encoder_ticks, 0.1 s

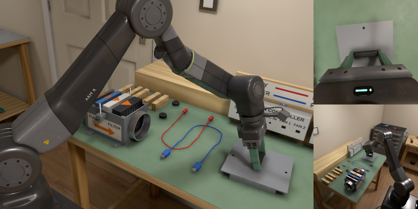R joints 29 53 68 -21 49 68, 574 -419 40, 4 -33 -94, -99 -11 0, 70. Torso joints 387. Base. Camera -202 -552 588, 74 48 -47, 56 -82 4
2373,2655,2826,1805,2603,2819,70,387,0,0,2048

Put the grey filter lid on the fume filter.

2372,2638,2828,1813,2612,2806,60,387,0,0,2048
